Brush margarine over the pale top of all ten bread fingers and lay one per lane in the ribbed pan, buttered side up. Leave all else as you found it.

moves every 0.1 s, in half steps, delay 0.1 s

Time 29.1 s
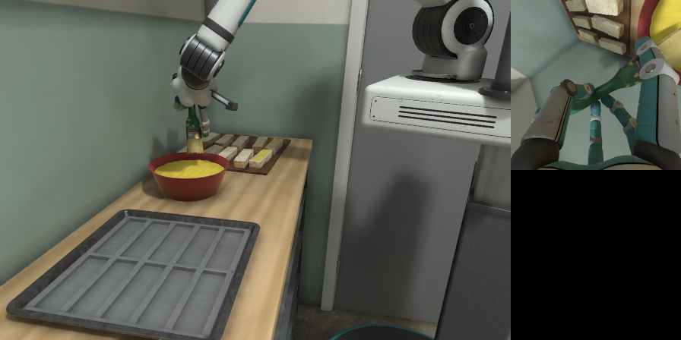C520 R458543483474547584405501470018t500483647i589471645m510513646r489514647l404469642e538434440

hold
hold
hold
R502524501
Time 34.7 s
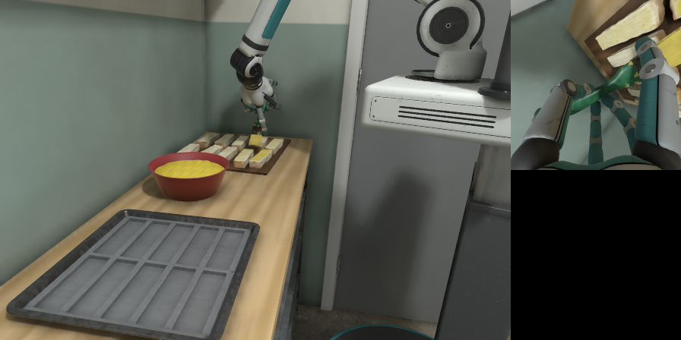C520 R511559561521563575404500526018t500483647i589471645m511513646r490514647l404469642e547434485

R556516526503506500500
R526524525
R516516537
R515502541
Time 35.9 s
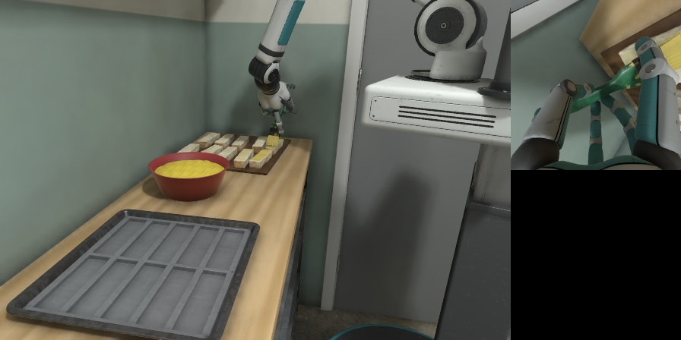C520 R523563574524562575405500530018t500483647i589471645m510513646r489514647l404469642e549437494

R529498581
R527498580
R523498563
R517496543
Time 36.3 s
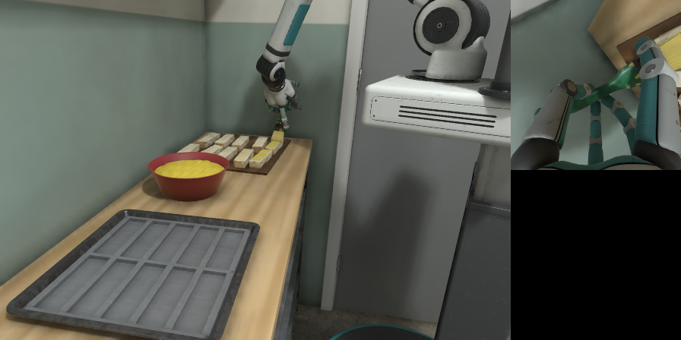C520 R528563589524562575405500530018t500483647i589471645m510513646r489514647l404469642e553440502

R505482509
R491470477
R467472449503496500500
R447484435503490500500
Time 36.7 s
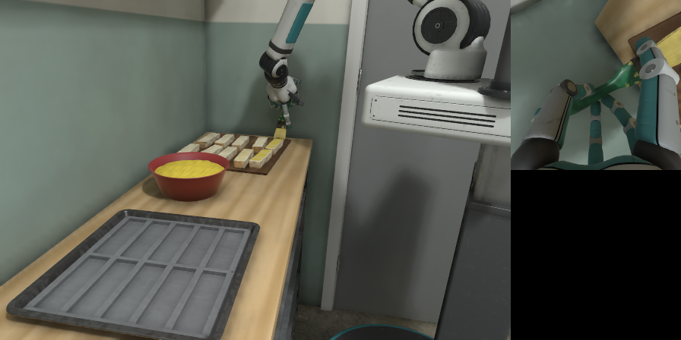C520 R526559587523562575404500529018t500483647i589471645m511513647r489514647l404469642e553437498

R437494429503488500500
R437498429503488500500
R437502429501488498500
R443508437500490500500
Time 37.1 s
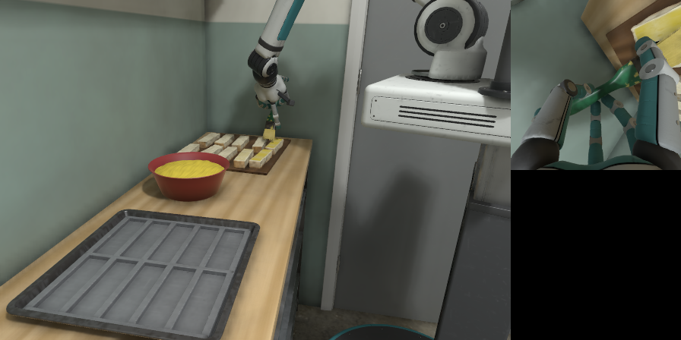C520 R512559572516560578402500520018t500483647i589471645m511513647r489514647l404469642e547436490

R468518470500494500500
R494524508
R509518536
R512506551
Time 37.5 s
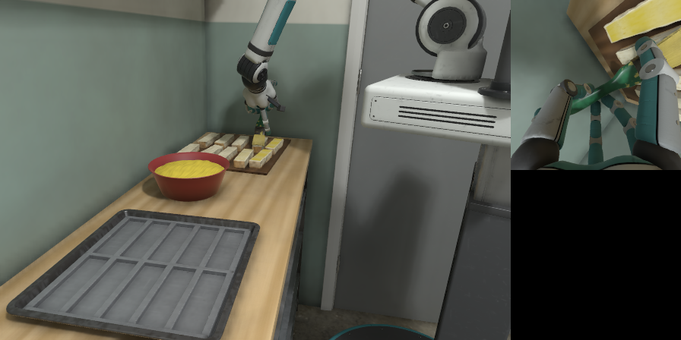C520 R507563570514560579402501517018t500483647i589471645m510513647r489514647l404469642e544439490

R516500568
R517498579
R518498585502498501500
R517498582
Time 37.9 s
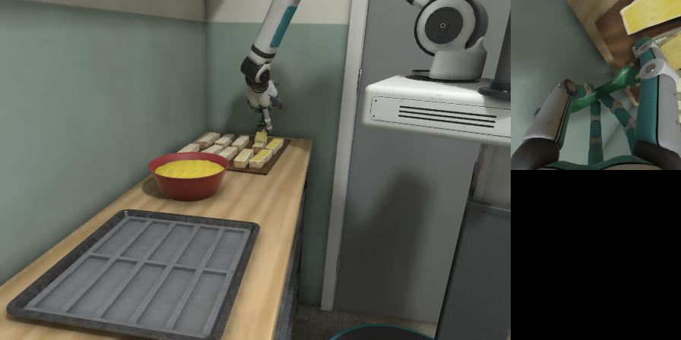C520 R510563588514560579401500517018t500483647i589471645m510513647r489514647l404469642e547443498

R514498567
R511494543
R503476505
R498460475
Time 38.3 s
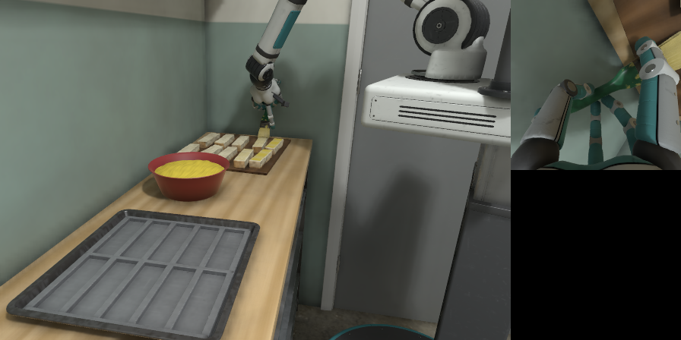C520 R512561597513560579401500517018t500483647i589471645m510513647r489514647l404469642e550444502

R496468473
hold
R501500498
hold
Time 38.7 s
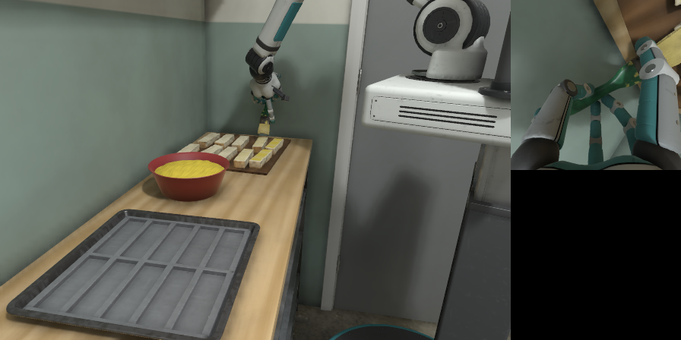C520 R512557594513560579401500517018t500483647i589471645m511513647r489514647l404469642e550441499

hold
hold
R503496497
hold
R501498498
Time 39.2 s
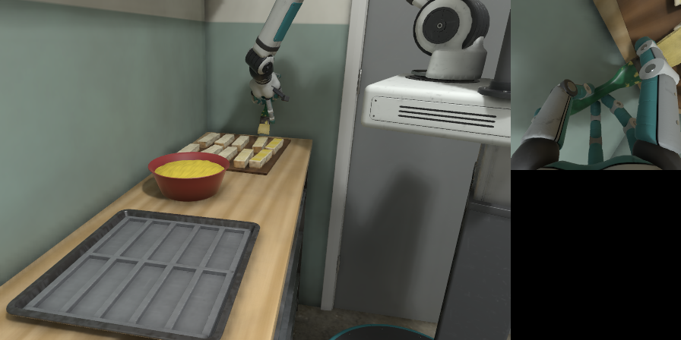C520 R511557593513560579401500517018t500483647i589471645m511513647r489514647l404469642e550441499

hold
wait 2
R484492463500496500500m503479491
R465484426503492500500
R456480406506490499500
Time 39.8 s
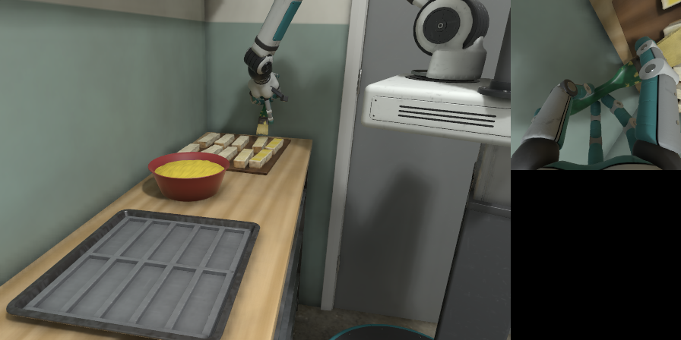C520 R506555583510559580401500513018t500483647i589471645m510513647r489514647l404469642e549438495

R454482402506490499500
R451480402504488501500
R453480403504488501500
R454482402506488499500
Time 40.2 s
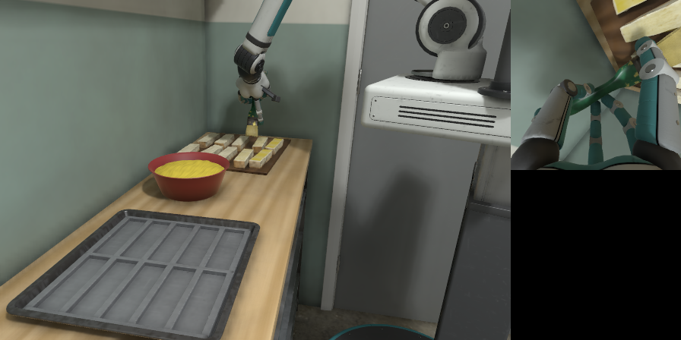C520 R497552564504556583400499505018t500483647i589471645m510513647r489514647l404469642e546434483

R453482403506490499500
R453482403503490500500
R453480403503488500500
R454480402504488501500
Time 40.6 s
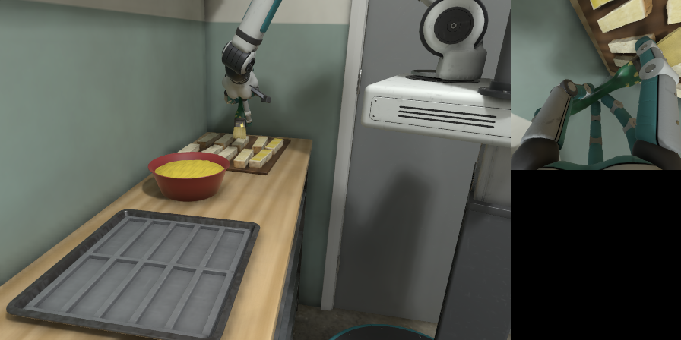C520 R485547540496552585400500495018t500483647i589471645m510513647r489514647l404469642e543431471

R456480403504488501500
R453482403504488501500
R452482405506488499500
R453482403506488499500
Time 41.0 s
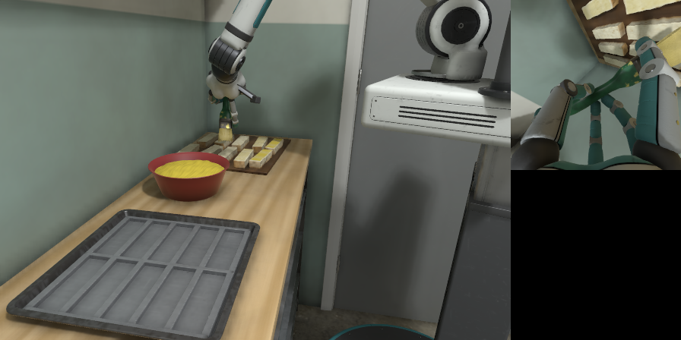C520 R475544521489549586401500487018t500483647i589471645m510513647r489514647l404469642e541430459

R456484403503488500500
R456488403502488501500
R456492403502486501500
R456498400503484500500
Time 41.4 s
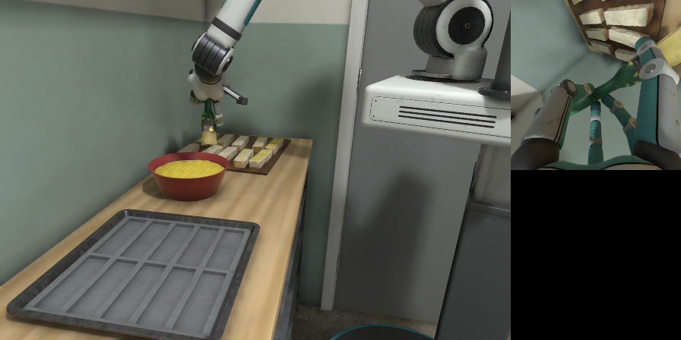C520 R465542500481547586402500478018t500483647i589471645m510513647r489514647l404469642e540431449

R459502403503486500500t500530478m502479490
R466504419502488501500
R478502442499490502500
R489498470499494502500
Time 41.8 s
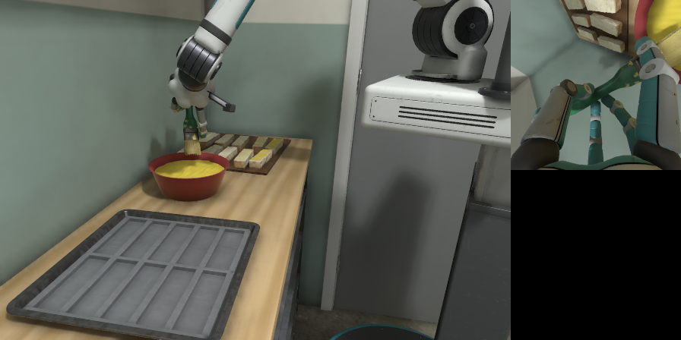C520 R457543482473546584405500469018t500483647i589471645m510513647r489514647l404469642e537434440

R499498492
R503498500500498500500
R503498503
hold
